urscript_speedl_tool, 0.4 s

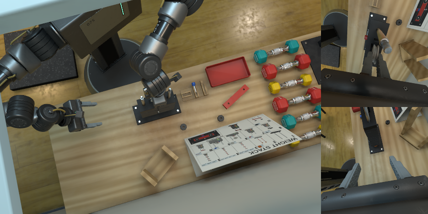R -251 1025 162, 62 77 18, 28 0 -96, 72. L -11 1017 231, 0 100 -1, 28 -1 -96, 11. Base. Camera 1311, 0 98 18, 100 0 0

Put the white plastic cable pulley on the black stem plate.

speedl(in_tool([0.000, 0.000, 0.000, 0.00, 0.00, 0.00]), a=5) # right
rq_move(88) # right
speedl(in_tool([-0.001, -0.001, 0.058, 0.00, 0.00, 0.00]), a=5) # left
rq_move(254) # left
set_base([0.000, 0.000, 0.000])
